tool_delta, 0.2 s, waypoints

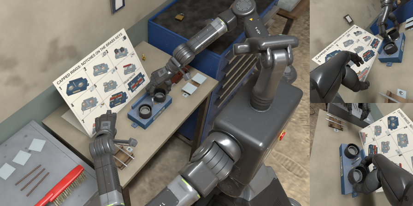R 27 1071 904, 0 100 0, -96 0 -28, 53, tips 16 13 124, 24 81 125, 6 81 125, -10 43 56, -22 42 51. L -165 1035 694, -2 91 41, 5 41 -91, 55, tips 15 -12 124, 24 -82 126, 6 -81 125, -10 -40 66, -21 -39 59. Base. Camera 1157, 0 78 62, 100 0 0

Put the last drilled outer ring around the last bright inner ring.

R500500509500500500485t500515498i499492499m500492498r500500500l501500500 L500500500500500500501t500500500i500500500r500500500l500500500 B500500500
